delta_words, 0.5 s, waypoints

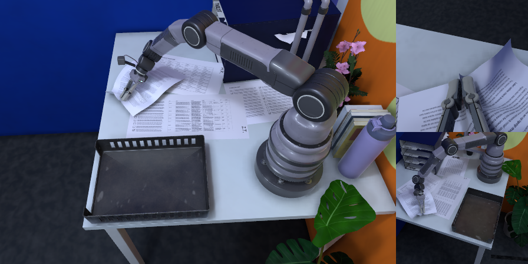R -274 827 773, -59 69 -41, -57 1 82, 2. Camera 857, 0 81 59, 100 0 0

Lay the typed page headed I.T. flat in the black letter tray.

R right 6 up 182 near 26 tipnear 2 cw 5 tipright 2 close 1
